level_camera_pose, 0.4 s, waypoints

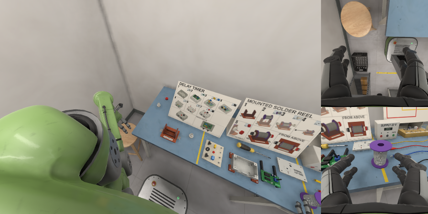R 734 701 -68, 53 29 80, 83 0 -56, 92, tips 18 -54 147, 18 54 147, -18 54 147, -18 -54 147. L -278 630 355, 0 100 0, 90 0 -44, 126, tips 18 74 147, 18 -74 147, -18 -74 147, -18 74 147. Base. Head 26 51. Camera 757, 0 78 63, 100 0 0
R684675233553529580583500444092t500500500i500500500m500500500r500500500 L430657339500600500590500456126t500500500i500500500m500500500r500500500 B500500500 E500500

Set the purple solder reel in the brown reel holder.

R688675233562528573576500435092t500499500i500499499m500499499r500499499
